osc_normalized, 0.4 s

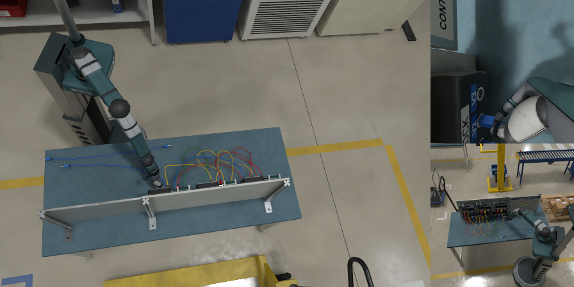R 584 -458 952, 84 -45 -30, -36 -6 -93, 0, tips 13 36 124, 16 56 126, 6 44 68. Base. Camera 747 -865 2802, 3 38 -92, 98 19 11

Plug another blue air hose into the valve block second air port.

[-0.007, 0.026, -0.007, 0.000, 0.000, 0.000, 1.00, 0.000, 0.000, 0.000, 0.000, 0.000, 0.000, 0.000, 0.001, 0.007, 0.001, 0.000, -0.001]
